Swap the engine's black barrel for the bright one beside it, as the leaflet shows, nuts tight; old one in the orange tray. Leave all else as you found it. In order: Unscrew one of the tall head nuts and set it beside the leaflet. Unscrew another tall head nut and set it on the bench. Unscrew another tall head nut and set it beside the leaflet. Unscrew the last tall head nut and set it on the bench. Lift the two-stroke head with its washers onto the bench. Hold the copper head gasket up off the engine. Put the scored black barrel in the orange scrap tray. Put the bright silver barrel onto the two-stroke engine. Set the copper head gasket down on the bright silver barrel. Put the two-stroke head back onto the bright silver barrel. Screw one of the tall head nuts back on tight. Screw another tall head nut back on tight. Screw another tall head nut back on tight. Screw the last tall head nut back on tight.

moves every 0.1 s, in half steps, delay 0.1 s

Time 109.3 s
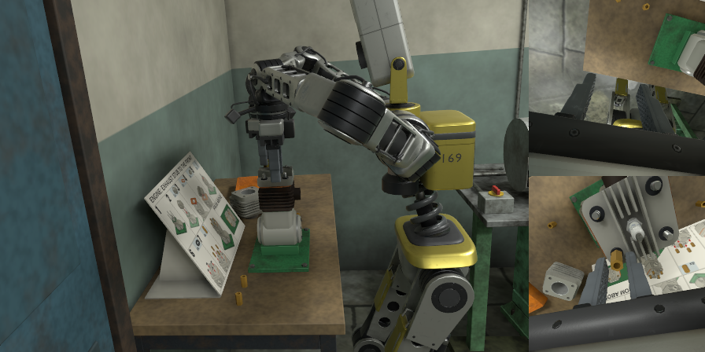C517 R493591570500600500468500405023e528529633 L500579498500600500511500599052e530535433

R500500500500500500483
hold
hold
hold
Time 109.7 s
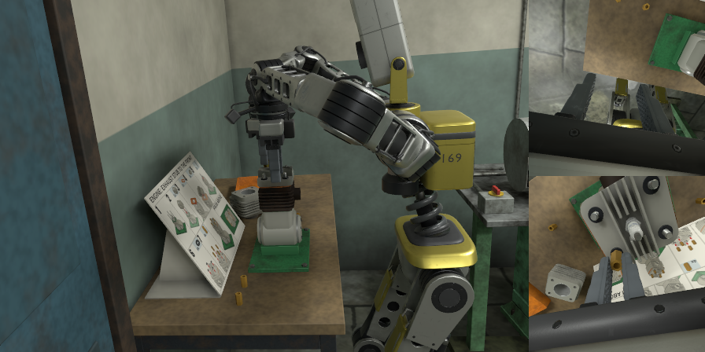C517 R493591570500600500467500405013e528529633 L500579498500600500511500599052e530535433

R500500500500492500500
R500500500500460500500
R500500500500426500500
R500500500500406500500
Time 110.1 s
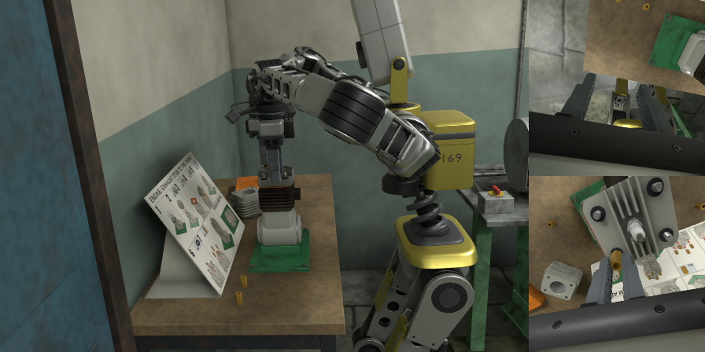C517 R493591570500600500479500402013e527530633 L500579498500600500511500599052e530535433

R500500500500396500500
R500500500500392500500e491520505
R500500500500392500500
R500500500500394500500
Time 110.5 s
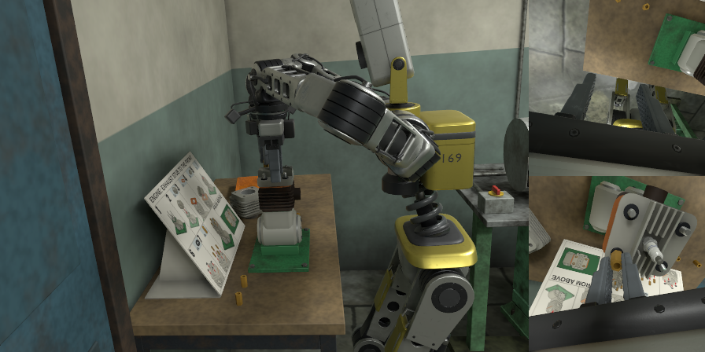C517 R493591570500600500550500413013e525535634 L500579498500600500511500599052e530535433

R500500500500394500500
R500500500500392500500
R500500500500392500500e492518503
R500500500500392500500
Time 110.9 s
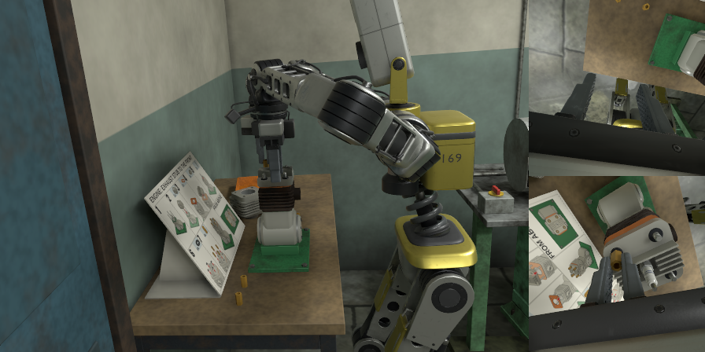C517 R493591570500600500597500474013e523540635 L500579498500600500511500599052e530535433

R500500500500392500500
R500500500499392498500
R500500500499394498500e493516498
R500500500500394500500
